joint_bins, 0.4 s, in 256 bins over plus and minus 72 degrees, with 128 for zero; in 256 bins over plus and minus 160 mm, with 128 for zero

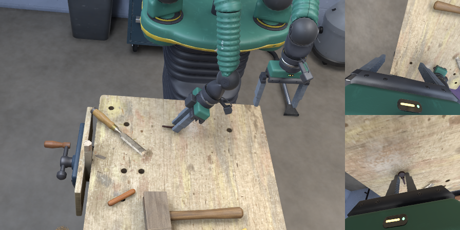R joints -29 46 -5 110 -34 44 147, 426 -157 18, -2 -50 -86, 100 -5 0, 21. L joints -11 24 0 92 0 64 11, 507 113 226, 0 0 -100, 0 -100 0, 110. Torso joints 694. Camera 1463 -377 1158, -68 13 -72, 7 99 12

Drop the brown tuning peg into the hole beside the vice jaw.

128 126 128 129 128 128 127 19 128 128 128 128 128 128 128 255 128
